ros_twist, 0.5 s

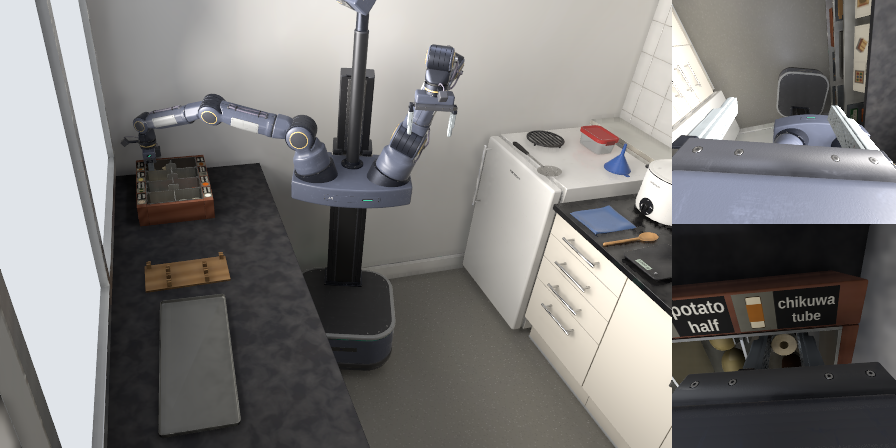R -36 -820 54, 0 1 -100, -95 -30 0, 30. L 428 208 517, 0 0 -100, 0 -100 0, 110. Base. Camera 2053 -75 1248, -83 1 -56, -2 100 5

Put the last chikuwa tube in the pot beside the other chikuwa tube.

right_twist: {linear: {x: 0.006, y: 0.026, z: 0.170}, angular: {x: 0.00, y: 0.00, z: 0.00}}
right_gripper: {position: 0.030}
left_twist: {linear: {x: 0.000, y: 0.000, z: 0.000}, angular: {x: 0.00, y: 0.00, z: 0.00}}
left_gripper: {position: 0.110}
cmd_vel: {linear: {x: 0.000, y: 0.000}, angular: {z: 0.000}}
